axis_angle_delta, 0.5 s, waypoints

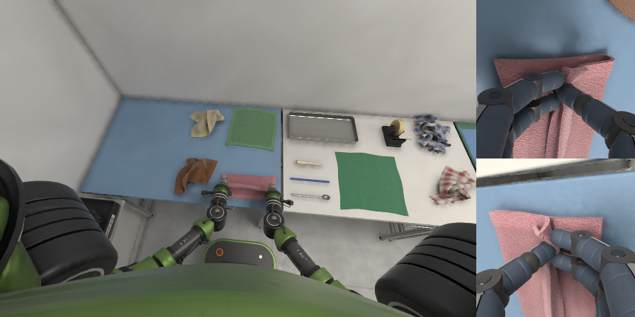R 396 -108 827, 47 0 -88, -88 2 -47, 0, tips 0 -9 145, 12 4 146, -12 3 146. L 401 99 827, 47 0 -88, 88 0 47, 0, tips 0 10 144, 12 -2 146, -12 -2 145. Base. Head 6 63. Camera 93 6 1753, 45 5 -89, 10 -99 0

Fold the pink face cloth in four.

right position: -0.1 -0.1 -0.1; rotation: -0.74 0.44 -0.51 0.3; gripper: 3.4; thumb: 0.0 -1.9 0.1; index: 0.0 2.3 0.1; middle: 0.0 2.4 0.1
left position: -0.1 0.2 -0.1; rotation: 0.58 0.34 0.74 0.3; gripper: 3.4; thumb: 0.0 1.7 0.2; index: 0.0 -2.5 0.1; middle: 0.0 -2.5 0.2
base: 0.0 0.0 0.0
head: 0.1 0.0
